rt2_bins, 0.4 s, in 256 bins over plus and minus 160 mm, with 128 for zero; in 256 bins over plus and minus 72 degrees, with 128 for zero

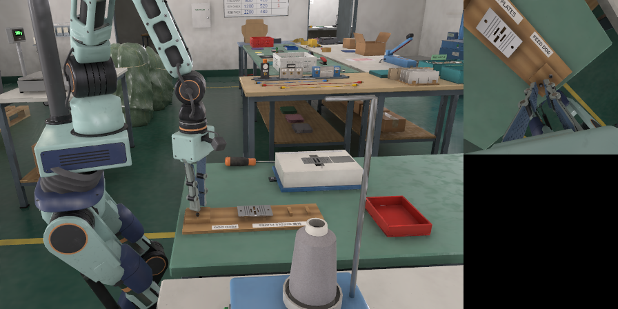R 242 -235 47, 0 1 -100, -70 -71 -1, 18. Base. Camera 80 -1041 480, 28 89 -36, 95 -31 -2

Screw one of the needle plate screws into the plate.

0 128 128 125 128 128 128 222 128 128 128
